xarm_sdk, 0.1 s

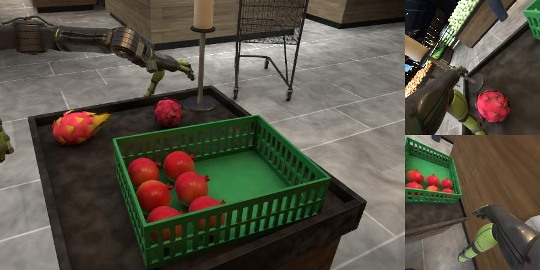R 465 30 276, 0 0 -100, 100 0 0, 96, tips 15 -12 123, 21 106 124, 4 106 125, -13 107 122, -28 104 102. L 539 636 125, -1 27 -96, -62 -75 -21, 96, tips 15 34 109, 21 -126 111, 4 -126 112, -13 -127 108, -30 -121 88. Camera 908 -287 563, -23 82 -52, 96 29 4
right.set_servo_cartesian([465.5, 30.0, 276.3, -179.9, 0.1, 90.0])
right.set_gripper_position(850)
right.move_thumb(14.9, -12.0, 123.1)
right.move_index(21.1, 105.6, 124.2)
right.move_middle(3.9, 106.3, 125.3)
right.move_ring(-12.6, 106.7, 121.6)
right.move_little(-28.2, 104.3, 102.2)
left.set_servo_cartesian([539.0, 635.7, 124.6, -167.8, 10.2, -37.3])
left.set_gripper_position(850)
left.move_thumb(14.7, 33.6, 108.7)
left.move_index(20.9, -125.9, 110.7)
left.move_middle(3.8, -126.2, 111.9)
left.move_ring(-12.7, -126.7, 108.1)
left.move_little(-29.8, -121.5, 87.8)

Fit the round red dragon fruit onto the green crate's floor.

right.set_servo_cartesian([465.5, 30.2, 276.1, -179.9, 0.1, 90.0])
left.set_servo_cartesian([537.2, 636.8, 82.8, -167.7, 10.1, -37.3])
left.move_thumb(14.7, 24.1, 115.9)
left.move_index(21.0, -117.0, 117.1)
left.move_middle(3.8, -117.8, 118.2)
left.move_ring(-12.7, -118.4, 114.4)
left.move_little(-28.1, -114.5, 95.1)
